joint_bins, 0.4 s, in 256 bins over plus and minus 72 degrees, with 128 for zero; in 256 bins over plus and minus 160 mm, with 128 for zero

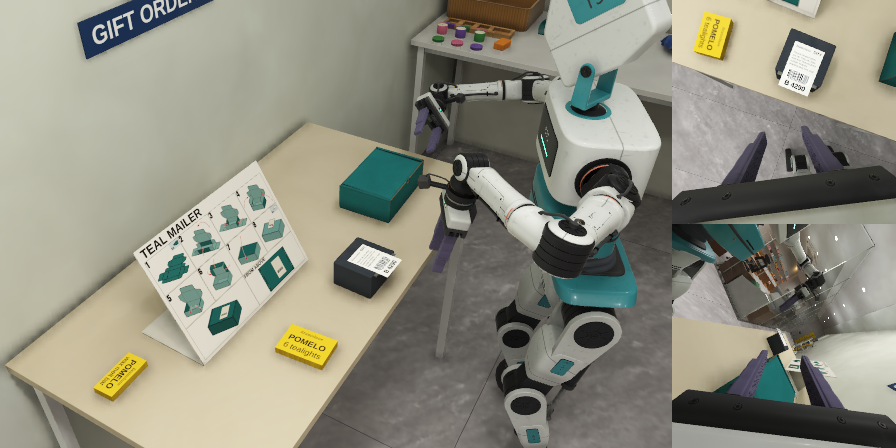R joints 6 68 -12 84 -26 80 -152, 421 -295 154, 17 98 -9, 58 -2 82, 60. L joints 117 60 -108 129 -85 81 -109, 391 227 150, 18 -3 -98, 7 -100 4, 64. Torso joints 382. Base. Camera 502 1387 1135, 9 -78 -62, -99 -11 0

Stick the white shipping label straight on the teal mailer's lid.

128 128 128 128 128 128 128 120 123 138 132 129 119 111 169 80 128 128 128 128
